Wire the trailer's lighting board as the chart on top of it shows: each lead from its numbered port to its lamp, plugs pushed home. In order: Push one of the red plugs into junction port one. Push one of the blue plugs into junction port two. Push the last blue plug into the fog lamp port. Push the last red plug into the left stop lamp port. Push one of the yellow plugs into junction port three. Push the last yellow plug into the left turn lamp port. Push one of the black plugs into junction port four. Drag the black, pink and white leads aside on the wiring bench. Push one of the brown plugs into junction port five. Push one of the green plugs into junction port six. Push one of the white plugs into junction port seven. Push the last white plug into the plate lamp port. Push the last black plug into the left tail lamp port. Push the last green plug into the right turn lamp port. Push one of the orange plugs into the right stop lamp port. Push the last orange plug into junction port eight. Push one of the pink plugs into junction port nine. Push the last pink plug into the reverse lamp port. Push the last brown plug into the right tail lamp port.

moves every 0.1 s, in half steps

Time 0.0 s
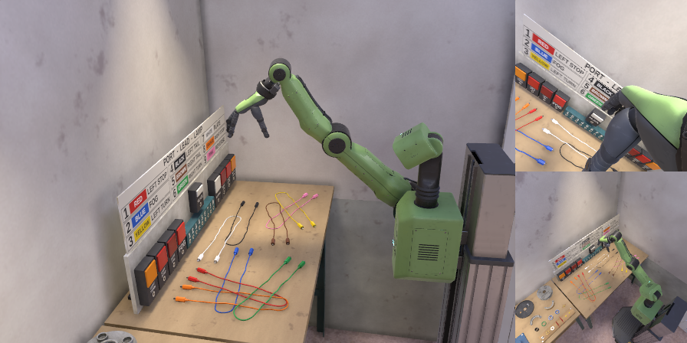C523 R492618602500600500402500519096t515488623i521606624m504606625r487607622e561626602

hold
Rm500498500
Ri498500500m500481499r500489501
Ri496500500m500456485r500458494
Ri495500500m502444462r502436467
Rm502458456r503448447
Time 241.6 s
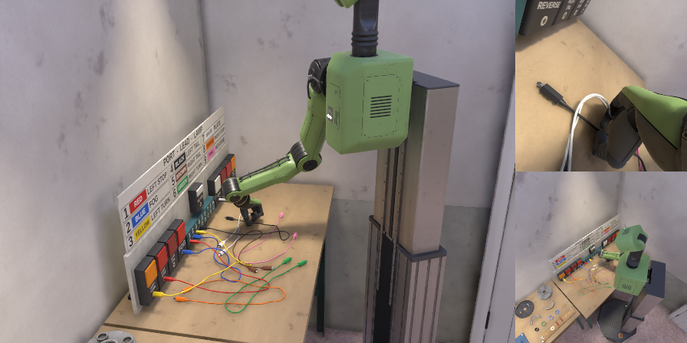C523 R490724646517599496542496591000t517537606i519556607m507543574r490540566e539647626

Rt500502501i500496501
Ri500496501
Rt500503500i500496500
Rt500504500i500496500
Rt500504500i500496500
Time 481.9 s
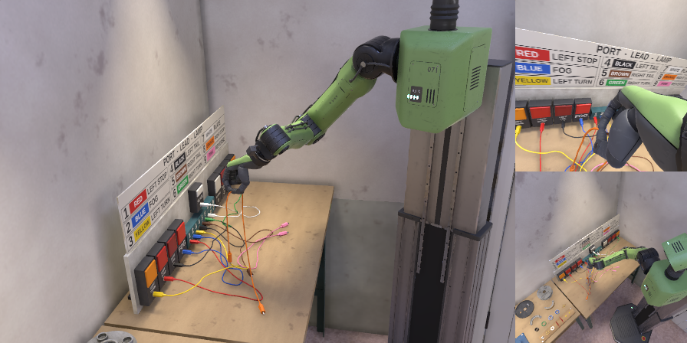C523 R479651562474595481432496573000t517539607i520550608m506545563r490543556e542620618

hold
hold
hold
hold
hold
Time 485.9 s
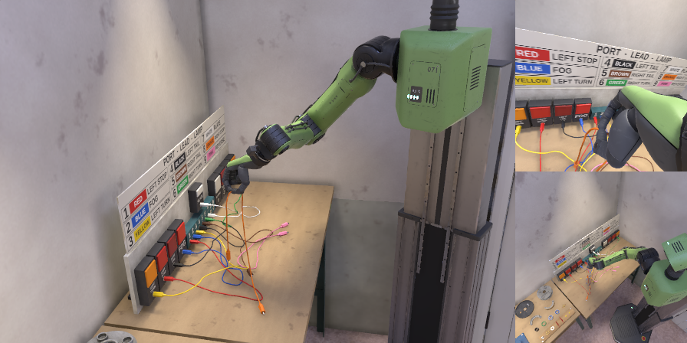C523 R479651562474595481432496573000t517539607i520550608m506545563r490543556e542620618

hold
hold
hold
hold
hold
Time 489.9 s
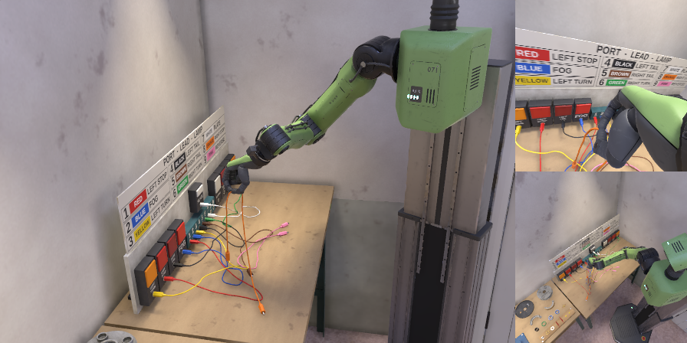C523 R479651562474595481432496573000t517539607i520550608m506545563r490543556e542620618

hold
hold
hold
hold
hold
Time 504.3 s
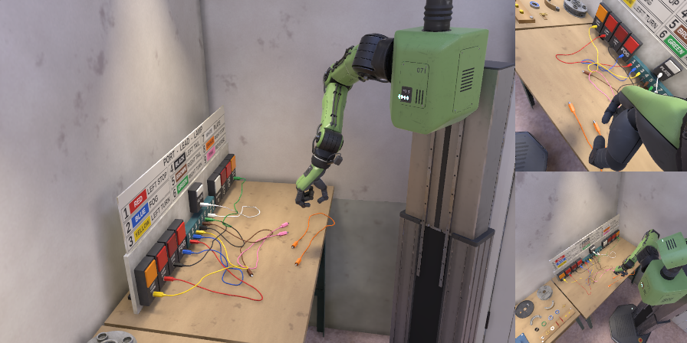C523 R543679595526597502404526492013t517527606i518567608m506543574r490540566e573589659

B518499431
B517499432
B516499438
B514499447
B511499459
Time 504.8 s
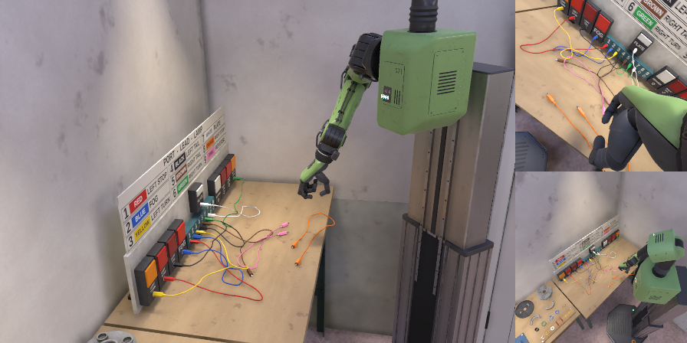C523 R547679609525597496405526515013t517527606i518567608m506543574r490540566e591588663

R501500498 B506500474
B503500489
B504500491
B511500480
B519499464
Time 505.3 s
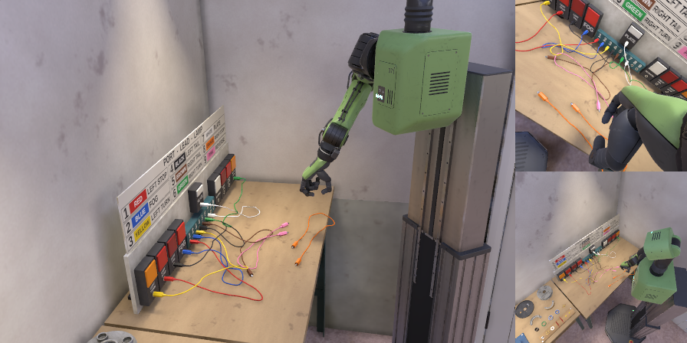C523 R549679612525597494406525522013t517527606i518567608m506543574r490540566e596589663

B525499451
B530498442
B535498434
B537497430
B537497430
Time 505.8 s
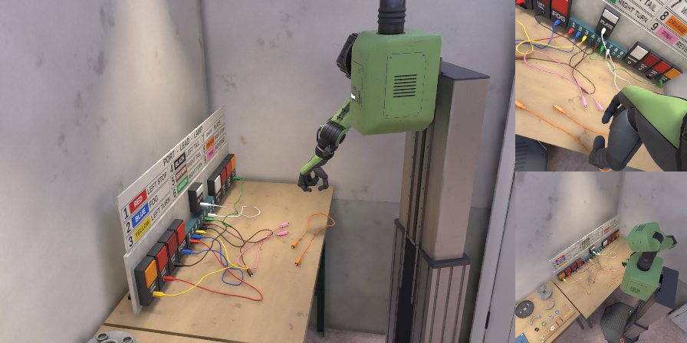C523 R547679621523597488414526544013t517527606i518567608m506543574r490540566e606589659

B535498434
B531498441
B527498449
B520499462
B513499477
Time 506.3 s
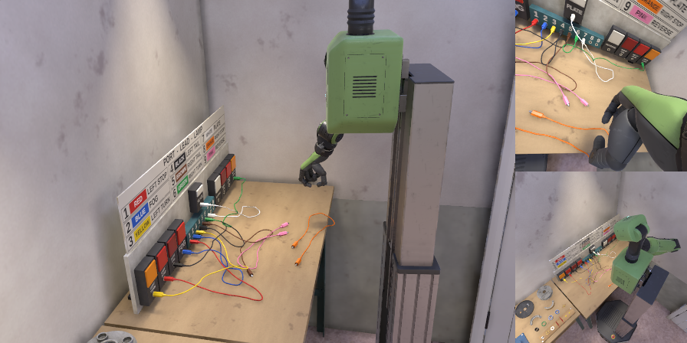C523 R547680629520597484425526561013t517527606i518567608m506543574r490540566e613589654

hold
R501498498
hold
hold
hold
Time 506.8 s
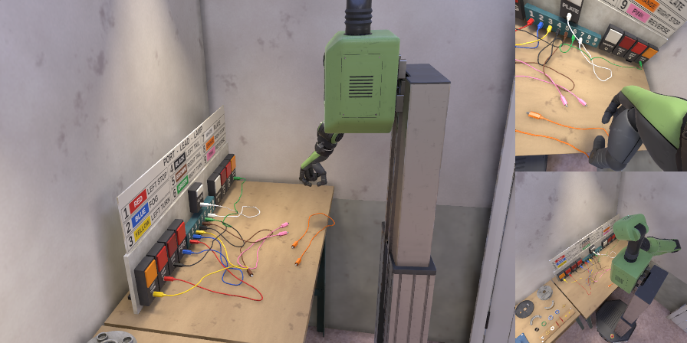C523 R548679630519597483426526562013t517527606i518567608m506543574r490540566e613589654

hold
R500504500 B500500500
R501514498e500514500
R501528498e498528503
R500540500e500542500
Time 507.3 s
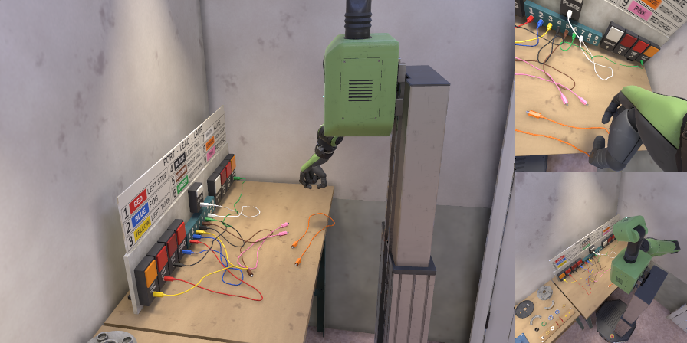C523 R548683630519597483426526562013t517527606i518567608m506543574r490540566e614592654

R499550502e507552488
R498550499e507552488
R499544497e503546495
R498542499e501544498
R500544500e501544498
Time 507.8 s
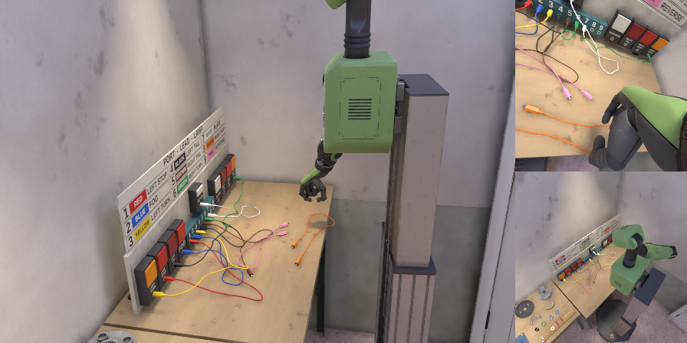C523 R548696630519597484426525562013t517527606i518567608m506543574r490540566e615606651

R500542500e500542500
R500540500e499540502
R500538500e498538503
R500534500e495534508
R498524499e488522519
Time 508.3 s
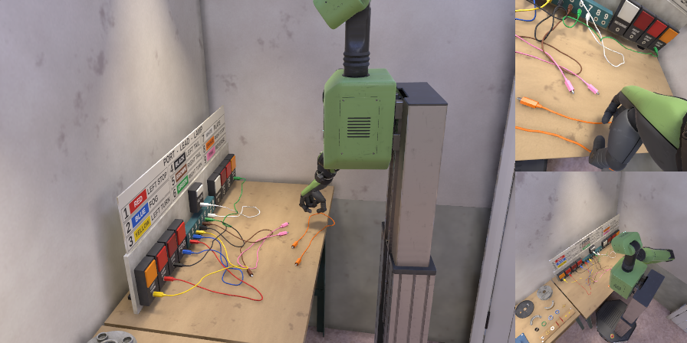C523 R548707630519597483426525562013t517527606i518567608m506543574r490540566e614616652

hold
R500502500
hold
hold
hold
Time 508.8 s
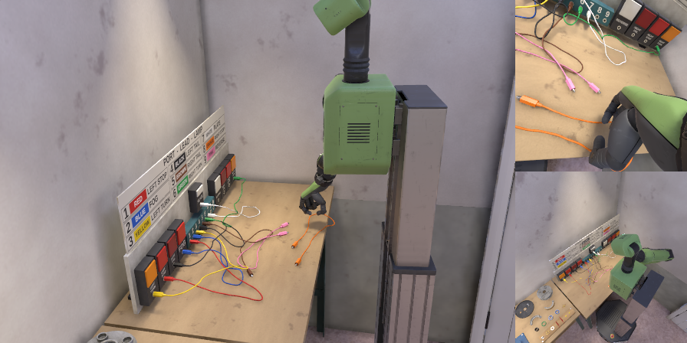C523 R548708630519597483426526562013t517527606i518567608m506543574r490540566e613617654

R481498478492490509500
R461496452484478521500
R445496430479472534500
R438498421479474546500
R449516435485484543500
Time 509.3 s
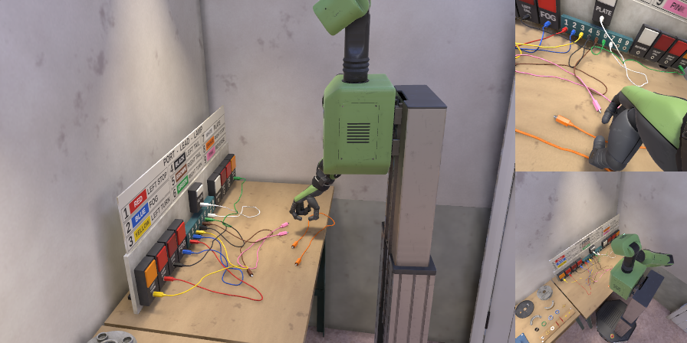C523 R536708616501596472411513544013t517527606i518567608m506543574r490540566e620625644

R463534453492496535500
R478540472498504522500
R490536486501506510500
R498522496
hold
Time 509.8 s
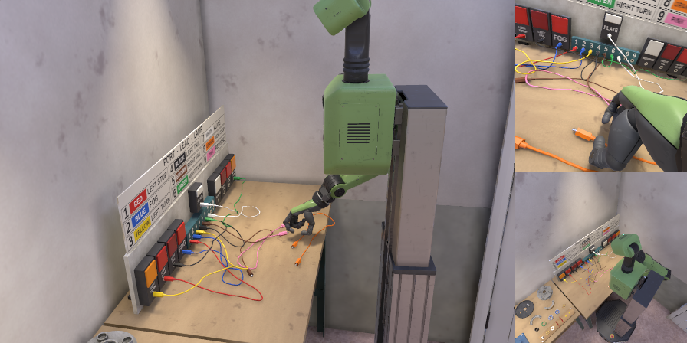C523 R530716609483594470410498544013t517527606i518567608m506543574r490540566e625638622

hold
hold
R497500489
R491500480502502501500
R489506476502504501500
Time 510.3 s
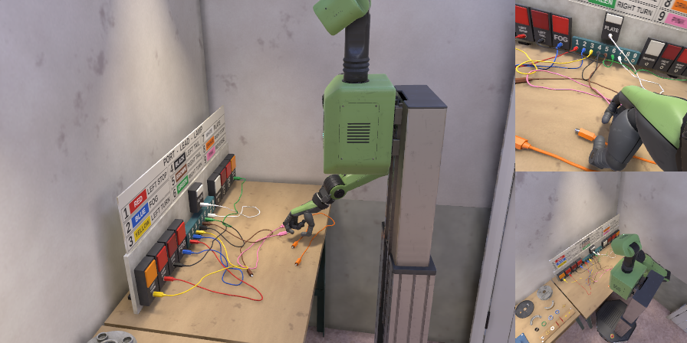C523 R529716607483594470411498545013t517527606i518567608m506543574r490540566e626639618

R490512478503504499500
R493520484503502499500
R497524493
R498524499500502500500
R500522500
